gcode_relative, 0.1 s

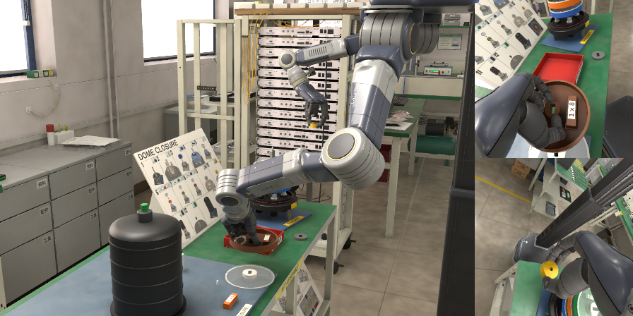R 410 -363 288, 0 0 -100, -95 32 0, 24, tips 15 25 124, 24 64 125, 6 63 126, -10 42 56, -22 42 51. L 377 225 78, -29 -24 -93, -66 75 0, 13, tips 17 -27 106, 18 -66 108, 6 -45 62, -10 -42 56, -22 -42 51. Base. Camera -111 1341 611, 42 -87 -25, -90 -44 0

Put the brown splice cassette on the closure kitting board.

T1 G91 G1 X0.0 Y0.0 Z0.0 A0.0 B0.0 C0.0 S8.8
T2 G91 G1 X-2.3 Y8.0 Z-5.9 A-0.1 B0.0 C0.7 S0.0
